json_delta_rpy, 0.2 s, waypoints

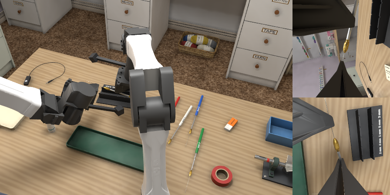R 434 -80 926, 10 16 -98, 99 9 11, 3. L 419 -14 943, 96 20 -21, -26 30 -92, 0. Camera -261 -332 1642, 68 15 -71, 23 -97 2

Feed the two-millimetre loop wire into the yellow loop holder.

{"right": {"position": {"x": -0.4, "y": -0.2, "z": -0.1}, "rotation": {"roll": 0.1, "pitch": -0.4, "yaw": 0.3}, "grip": 0.00}, "left": {"position": {"x": 0.0, "y": -4.2, "z": -2.6}, "rotation": {"roll": -0.8, "pitch": -0.4, "yaw": 0.0}}}
